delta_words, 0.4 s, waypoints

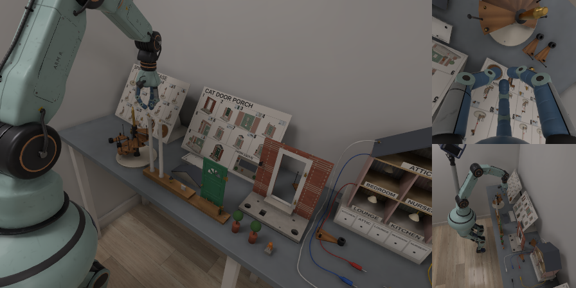R -240 410 926, -4 100 -1, -80 -3 59, 13, tips 0 -14 146, 13 7 147, -12 7 146. Base. Camera 1418, 5 52 85, 100 -10 0

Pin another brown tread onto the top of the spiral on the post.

R left 69 down 49 away 57 tipaway 1 ccw 16 tipright 1t500501500i500500500m500500500 B500500500
